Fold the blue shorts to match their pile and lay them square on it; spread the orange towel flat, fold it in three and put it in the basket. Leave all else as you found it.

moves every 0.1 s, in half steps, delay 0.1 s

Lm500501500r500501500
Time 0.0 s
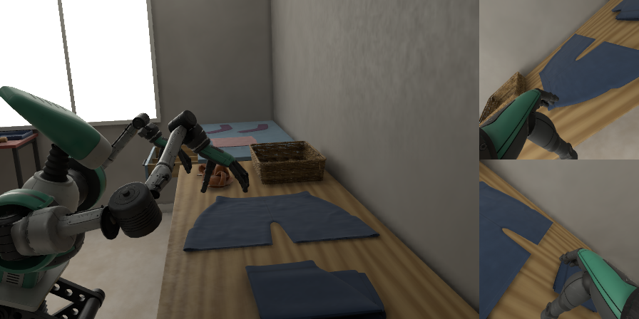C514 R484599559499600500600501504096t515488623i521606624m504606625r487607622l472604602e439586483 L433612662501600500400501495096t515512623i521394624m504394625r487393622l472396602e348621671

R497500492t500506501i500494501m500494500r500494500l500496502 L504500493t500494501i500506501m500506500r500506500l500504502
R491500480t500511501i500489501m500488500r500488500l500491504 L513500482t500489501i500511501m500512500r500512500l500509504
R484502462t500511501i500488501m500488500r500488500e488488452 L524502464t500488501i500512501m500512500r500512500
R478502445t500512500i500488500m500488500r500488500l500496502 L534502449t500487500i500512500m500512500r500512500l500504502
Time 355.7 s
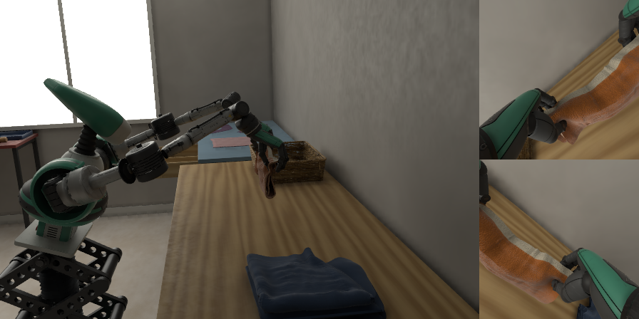C514 R523595606502600500599498510009t517540622i522564626m504564625r487559622l472559610e432575556 L518595660503600500400503500009t518460622i522436626m504437626r487440623l473441609e423575699

R499470499i498480493 L500470500
R499482501500500497500 L500484500
Rm500489496 L500492500
Rt502527487
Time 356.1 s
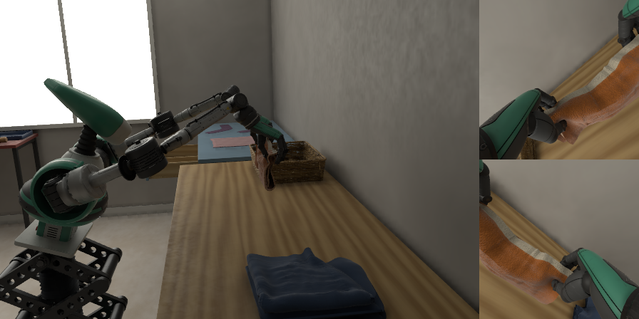C514 R523591606504600500599496510009t517540622i522564626m504564625r487559622l472559610e431574557 L518591660503600500400503500009t518460622i522436626m504437626r487440623l473442609e422574698

Rr500498500
hold
R499500499l500499500
hold
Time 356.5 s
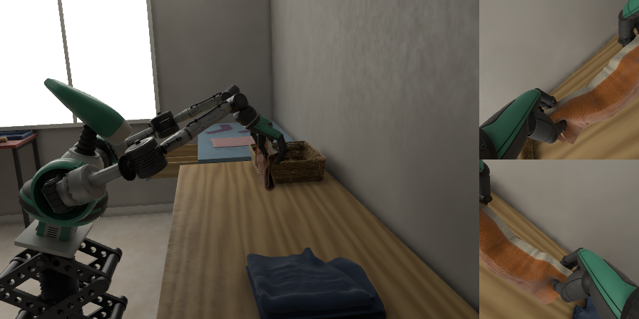C514 R523591606504600500599496510009t517540623i522564626m504564626r487558622l472559610e431574557 L518591660503600500400503500009t518460622i522436626m504437626r487440623l473442609e422573698

hold
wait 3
B501503500
B502508500
B503516500
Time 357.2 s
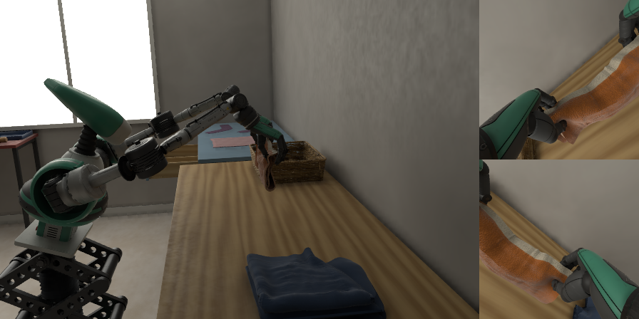C514 R523591605504600501599496510009t517540623i522564626m504564626r487558622l472558609e432574557 L518591660503600500400503500009t518460622i522436626m504437626r487440623l473442609e422573698

B505523500
B507531500
B509537499
L500500503 B510544499
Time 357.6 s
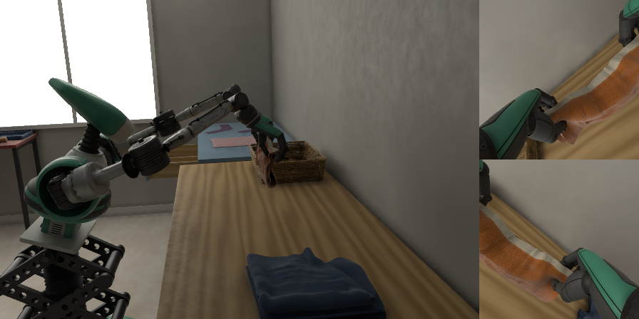C514 R524591614504600501599496510009t517540623i522564626m504564626r487558622l472558609e433574566 L520591669503600500400503500009t518460622i522436626m504437626r487440623l473442609e424573707

B511549499
B512555500
B513560499
B514564499
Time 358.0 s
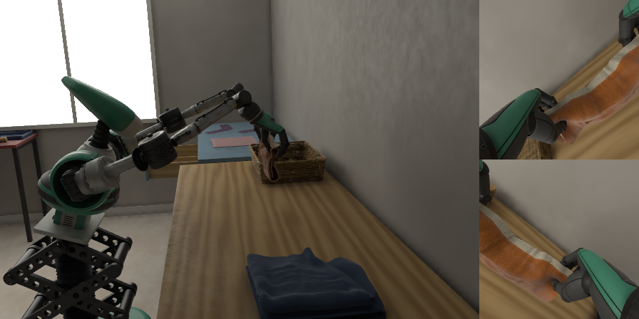C514 R528591637504600501599496510009t517540623i522564626m504564626r487558622l472558609e437574592 L523591691503600500400503500009t518460622i522436626m504437626r487440623l473442609e428573733

B515567499
B515570500
B516573499
B516574499
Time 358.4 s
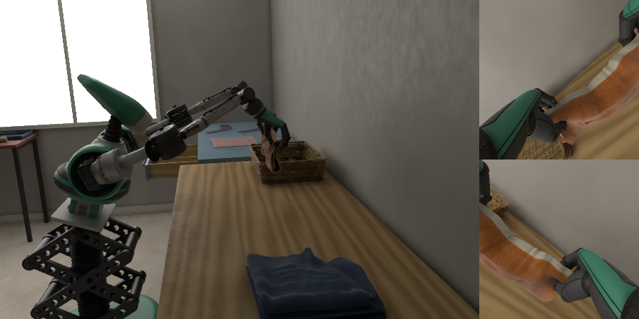C514 R531591661504600501599496510009t517540623i522564626m504564626r487558622l472558609e440574614 L527591716503600500400503501009t518460622i522436626m504437626r487440623l473442609e431573755

B517574499
B517574499
B517573499
B516572499
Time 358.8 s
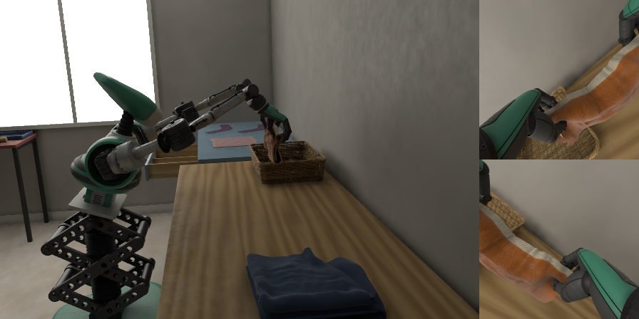C514 R537591696504600500599496510009t517540623i522564626m504564626r487558622l472558609e446574652 L533591750503600500400503501009t518460622i522436626m504437626r487440623l473442609e438573793

B515569500
B514566499
B513562499
B513558499
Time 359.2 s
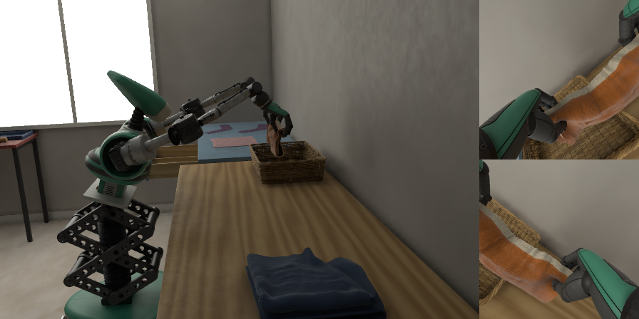C514 R541591724504600500599496509009t517540623i522564626m504564626r487558622l472558609e450574680 L537591779503600500400503501009t518460622i522436626m504437626r487440623l473442609e442573821

B512553500
B511548500
B509541500
B508535499
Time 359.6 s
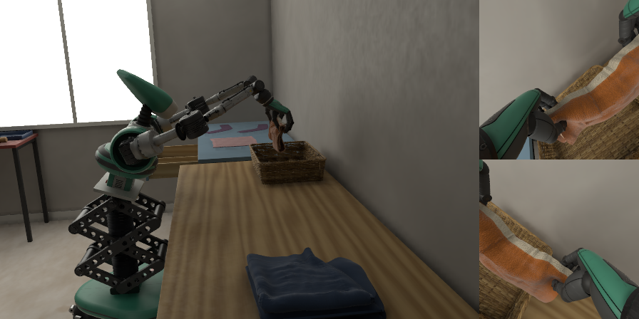C514 R544591743504600500599496509009t517540623i522564626m504564626r487558622l472558609e452574696 L541591798503600500400503501009t518460622i522436626m504437626r487440623l473442609e445573837

B506528500
B504521500
B503513500
hold
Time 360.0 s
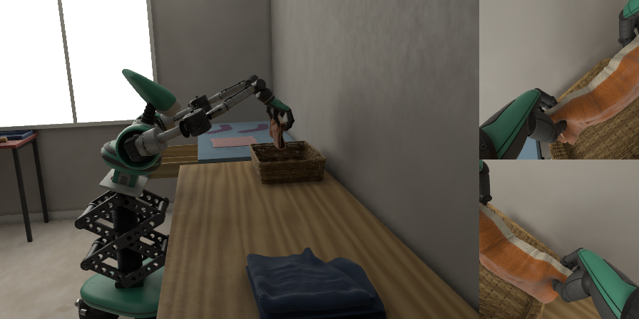C514 R546591757504600500600496509009t517540623i522564626m504564626r487558622l472558609e454574709 L543591811503600500400503501009t518460622i522436626m504437626r487440623l473442609e447574850

hold
hold
hold
hold
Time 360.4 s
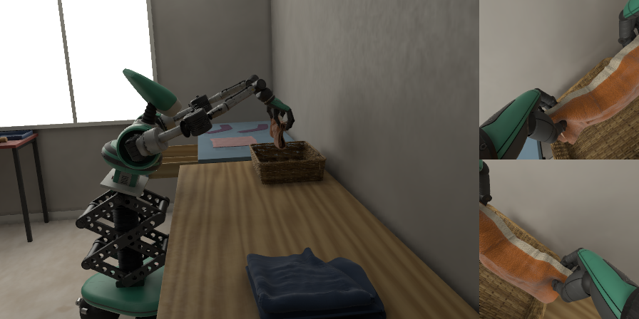C514 R546591756504600500600496509009t517540623i522564626m504564626r487558622l472558609e454574709 L543591811503600500400503502009t518460622i522436626m504437626r487440623l473442609e447573850

hold
hold
hold
hold
